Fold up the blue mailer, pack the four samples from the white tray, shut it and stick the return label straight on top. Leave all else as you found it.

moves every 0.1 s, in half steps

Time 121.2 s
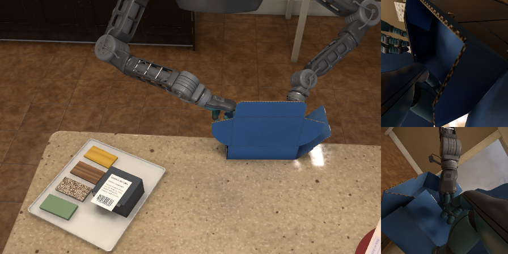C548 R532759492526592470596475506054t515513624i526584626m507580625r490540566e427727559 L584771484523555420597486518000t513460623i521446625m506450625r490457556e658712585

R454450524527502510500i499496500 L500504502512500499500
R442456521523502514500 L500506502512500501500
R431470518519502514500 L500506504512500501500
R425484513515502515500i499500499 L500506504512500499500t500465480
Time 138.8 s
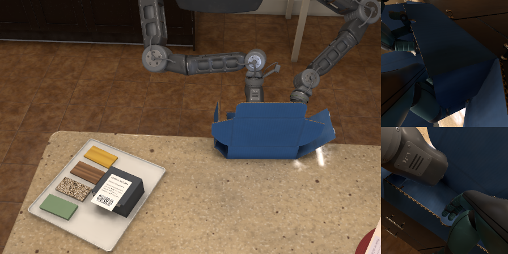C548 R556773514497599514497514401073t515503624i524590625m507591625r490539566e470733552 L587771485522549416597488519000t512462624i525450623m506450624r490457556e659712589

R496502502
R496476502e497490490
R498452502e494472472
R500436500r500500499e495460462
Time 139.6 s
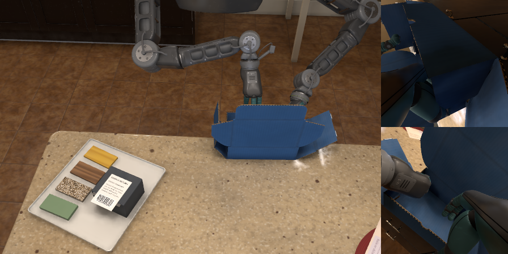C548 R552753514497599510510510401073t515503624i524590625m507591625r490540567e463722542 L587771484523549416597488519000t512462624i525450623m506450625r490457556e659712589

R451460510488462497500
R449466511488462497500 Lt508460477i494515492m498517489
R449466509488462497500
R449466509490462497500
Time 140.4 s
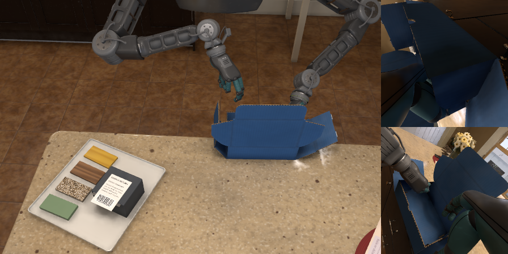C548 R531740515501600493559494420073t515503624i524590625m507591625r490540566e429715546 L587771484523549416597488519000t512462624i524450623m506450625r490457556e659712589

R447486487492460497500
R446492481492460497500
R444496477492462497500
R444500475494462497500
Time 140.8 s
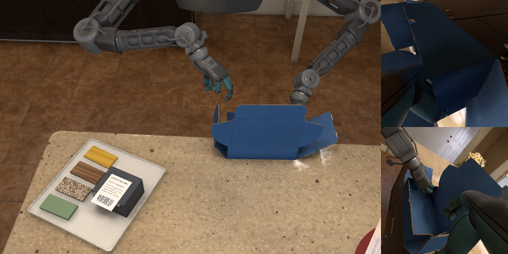C548 R520738511505599487579488440073t515503624i524590625m507591625r490540566e413708554 L587771484523549416597488519000t511462624i524450623m506450625r490457556e659712589

R443500471494460499500
R445500471492460499500
R445502471492460497500
R447506471494462497500
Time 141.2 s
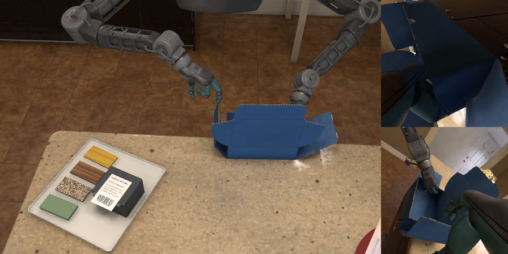C548 R509738505511598484592484464073t515503624i524590625m507591625r490540566e403701561 L587771484523549416597488519000t511462624i524450623m506450625r490457556e659712589

R453516466492462497500
R463534463492460499500
R473556462494460499500
R484574461494462501500
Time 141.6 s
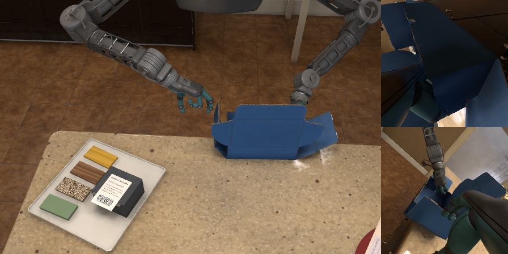C548 R502746497516597484598482491073t515503624i524590625m507591625r490540566e402701563 L587771484523549416597488519000t511462624i524450623m506450625r490457556e659712589

R493566468496470500500
R499538484
R500510496498496500500
hold
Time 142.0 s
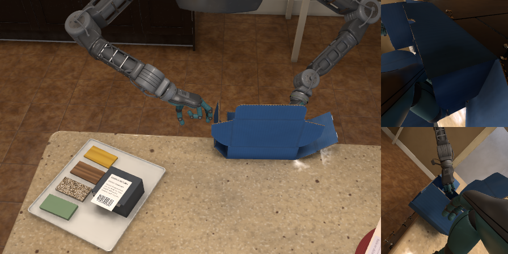C548 R502753494518597483598482501073t515503624i524590625m507591625r490540566e406705560 L587771484523549416597488519000t511462624i524450623m506450625r490457556e659712589

hold
R520512500499498486500
R540520498499498470500
R550528501501496462500
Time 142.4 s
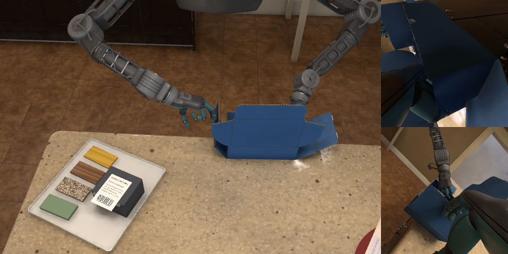C548 R507755494530594484595470502073t515503624i524590625m507591625r490540566e407709561 L587771484523549416597488519000t511462624i524450623m506450625r490457556e659712589

R544526498499496462500e527552512
R534526499499494464500
R526524498499496464500
R522524498499496462500
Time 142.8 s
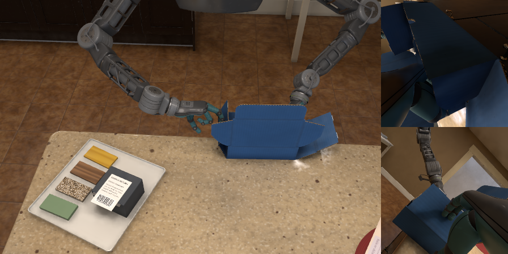C548 R515759493553583485584447506073t515503624i524590625m507591625r490540566e413720564 L587771484523549416597488519000t511462624i524450623m506450625r490457556e659712589

R522526498499494462500
R524526498497494462500
R528524497495494466500
R534522499494498478500
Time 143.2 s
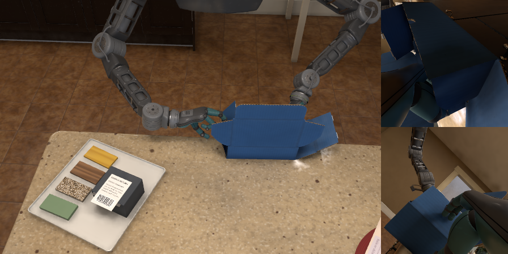C548 R520763493573567486568428511073t515503624i524591625m507591625r490540566e423732568 L587771484523549416597488519000t511462624i524450623m506450625r490457556e659712589

R542518498491500495500e531514491
R546512498491502509500
R546508498490504521500
R544502500491506529500
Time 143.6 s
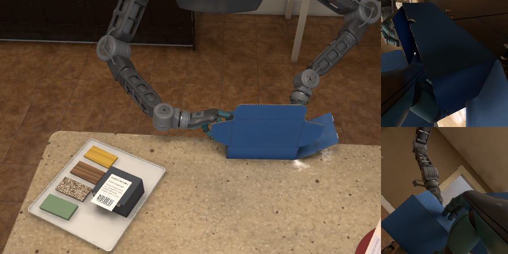C548 R529766492568571480574434514073t515503624i524591625m507591625r490540566e427733566 L587771484523549416597488519000t511462624i524450623m506450625r490457556e659712589

R540498500491508535500
R536496499493510537500
R532496499493510533500
R520498500496506520500
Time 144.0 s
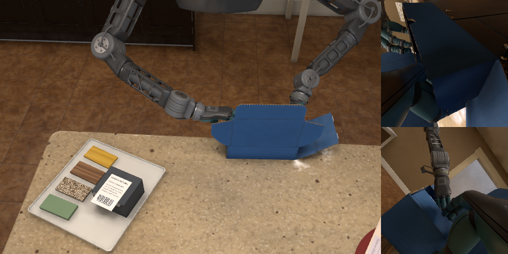C548 R535765491548583472588453512073t515503624i524591625m507591625r490540566e425725558 L587771484523549416597488519000t511462624i524450623m506450625r490457556e659712589

hold
R502502502500500502500
hold
hold
R500502502495504514500t500506500i500489500m500490500e488468479
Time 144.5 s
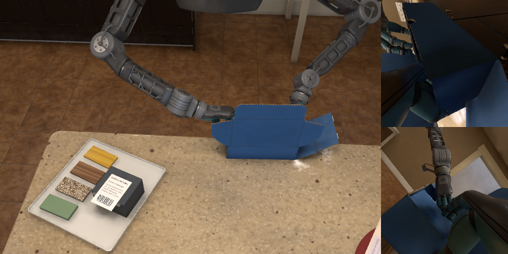C548 R536766491546584472589455512072t515503624i524591625m507590625r490540566e425723556 L587771484523549416597488519000t511462624i524450623m506450625r490457556e659712589

R498504502491510529500
R496504500487512535500t500506500i500495500m500495500
R498510502487512535500t500505500i500496500m500497500
R504512504487512535500t500501500i500499500m500500501
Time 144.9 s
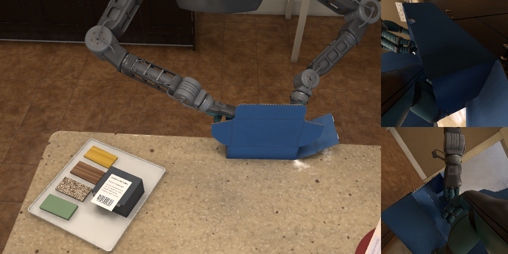C548 R535767491523589461597478507057t515510624i524584625m507581625r490540566e423712549 L587771485523549416597488519000t511462624i524450623m506450625r490457556e659712589

R508516501487514535500t500506500i500495500m500496500r500500499
R508520499487516533500t500506500r500500498
R506524499485516531500r500500497
R504530500478514528500t500499500m500501500r500500501
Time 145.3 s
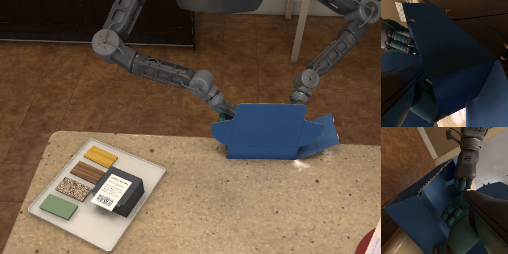C548 R535770490499587451600500498049t515515624i524581625m507578625r490540564e429714546 L587772485523550416597488519000t512462624i524450623m506450625r490457556e659712589

R502534500474512522500
R502526502481508512500
R500512502490502505500
hold
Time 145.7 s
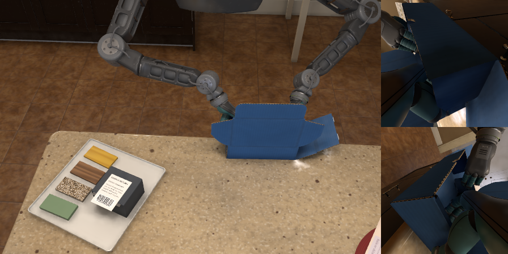C548 R535774490491581442600507493052t515513624i524581625m507580625r490540566e432719548 L587772485523550416597488519000t512462624i524450623m507450625r490457556e659712588

Ri500499500
hold
R498502502500502502500t500505500m500495500
R496504500500504504500i500500501
R494504501499506506500t500505500i500500501m500495500
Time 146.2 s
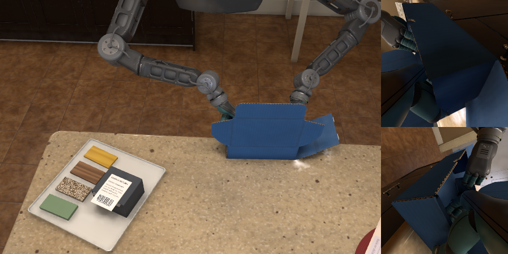C548 R535774490489581442599508492047t515517624i524581625m507576625r490540566e432720548 L587772485523550416597488519000t512462624i524450623m507450625r490457556e659712588

R492506501499506508500t500504500i500499500m500495500
R492506503497504508500t500504500i500501499m499500500
R492506501499504508500m500501500
R492504501499506508500t500503500i500501500m500501500
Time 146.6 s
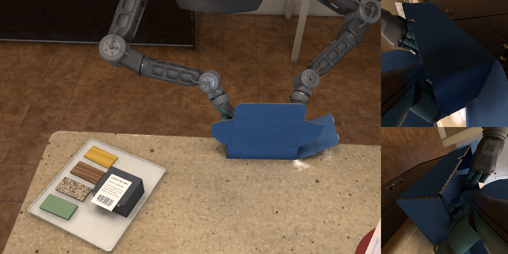C548 R533775490483579441599513489043t515521624i524583625m506576625r490540566e433720548 L587772485523550416597488519000t512462624i524450623m507450625r490457556e659712588

R494504501499506508500t500503500
R494506503497506508500t500503500
R492506501499506508500t500503500
R492506501499504506500t500505499i500496500m500496499r500500499
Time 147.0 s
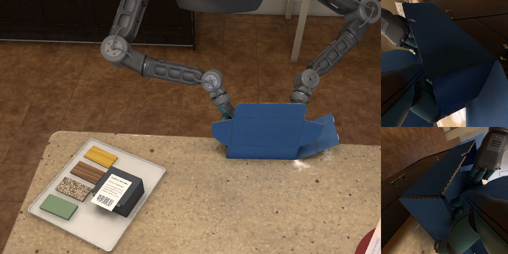C548 R532775490477577441597518485041t515524624i524583625m506577626r490541566e435721548 L587772485523550416597488519000t512462624i524450623m507450625r490457556e659712588

R494506501m500495499r500500498
Rt501504499i500496500m500494499
Ri500497500r500499498
R492502503500498496500
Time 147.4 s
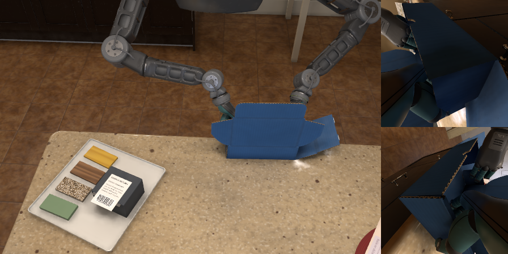C548 R531776490475577441597519484034t515528623i524579626m506574625r490541565e435721548 L587772485523550416597488519000t512462624i524450623m507450625r490457556e659712588

R484498503499494490500r500499498e468490507
R480494502499490484500t500502500i499497499m500496499 Lt507460477i495517492m498517490
R480496500500486480500t500503500
R482502500500484478500
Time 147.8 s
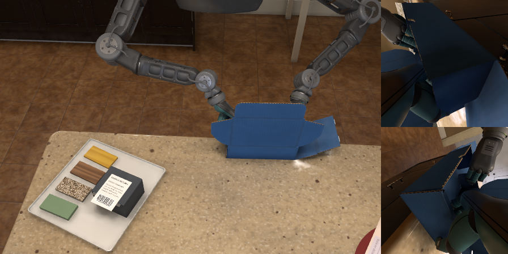C548 R530774490486579440599510491030t516530623i523578625m506573625r489541563e429719549 L587772485523550416597488519000t511461623i522449624m506450625r490457556e659712588

R488504501500484478500t500502500i500498500 Li497516492m498518489
R492506501500484478500t500502499i500497500m500495499
R492506501500484478500t500504499i500496500r500500499 L506510497
R492506501500484478500t500504499i500496500m500495499 Li495517490m498517489
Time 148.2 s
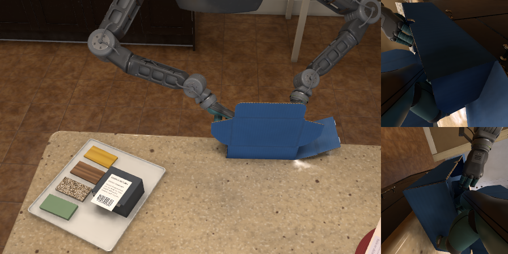C548 R530774490505579439600495503025t516533622i523576625m507571625r489541563e423716552 L587772485523549416597488519000t511462624i525450624m507450625r490457556e659712589

R492508501500484478500t500505499i500496500m500495499
Rt500505499i500495500m500494499
Rt500507498m499494498 Li497515492
Rt500508498i500495499m499493498r501500499
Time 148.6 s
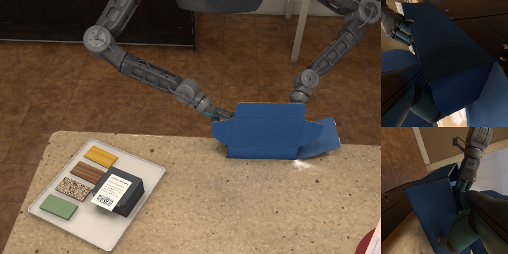C548 R530774490517578440599486510020t516535622i523573625m506569625r489542562e420713551 L587772485523549416597488519000t510462624i522449624m506450625r490457556e659712589

R500500502500500500500t501510497i500495499m500493498 L500500502500500500500
Rt501511497i500495499m500493498 Li494517491
Rt501512496i499494499m500492498
Rt501513496i499494499
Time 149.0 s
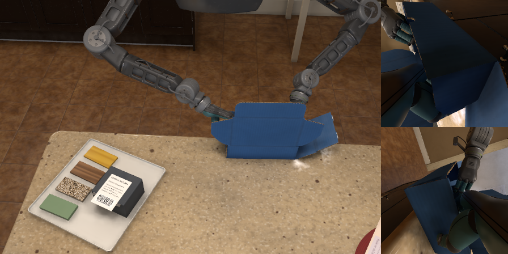C548 R530774490516578439599487509018t516537622i523571625m506567625r490542561e420713551 L587772485523550416597488519000t511462624i523449624m506450625r490457556e659712589

Rt501514495i499493499m500491497r500500499 Li497516491
R502500500500498496500t501516494i499492498m499490496 L502502498
R502498500499496492500t501517493m499489496r499500498 L505506493496500498500i498516492
R502496498499496488500t502518493i499491498 L507508493i499515493
